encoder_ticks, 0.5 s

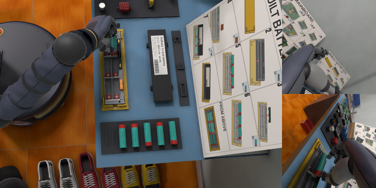R joints 21 25 -10 117 58 -87 -70, 516 -154 46, 55 2 -84, -4 100 0, 22, tips 15 20 124, 15 70 125, 6 43 73, -10 40 66, -21 39 59. L joints 49 42 -40 140 13 -63 145, 503 59 348, 46 -89 7, -89 -45 3, 96, tips 15 12 123, 21 -106 124, 4 -106 125, -13 -107 122, -28 -104 102. Torso joints 603. Base. Camera 538 -544 808, 7 28 -96, 100 -3 7
2293,2331,1931,3381,2708,1064,1248,22,15,20,124,15,70,125,6,43,73,-10,40,66,-21,39,59,2606,2521,1597,3645,2191,1333,3696,96,15,12,123,21,-106,124,4,-106,125,-13,-107,122,-28,-104,102,603,0,0,2048

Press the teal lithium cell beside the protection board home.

2267,2330,1924,3361,2699,1097,1221,28,15,17,125,14,77,126,6,43,74,-10,40,66,-21,39,60,2606,2520,1596,3639,2191,1337,3695,96,15,12,123,21,-106,124,4,-106,125,-13,-107,122,-28,-104,102,603,0,0,2048
